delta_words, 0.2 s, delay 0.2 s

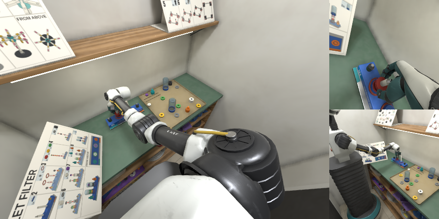R -349 632 499, 0 100 -1, -97 0 26, 34, tips 15 21 124, 23 70 125, 6 70 125, -10 41 59, -22 41 54. Base. Head -38 50. Camera 720, 0 77 64, 100 0 0

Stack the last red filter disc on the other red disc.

R down 11 near 1 tipaway 0 close 15t500501500i500499500m500499500r500500500l500500500 B500500500
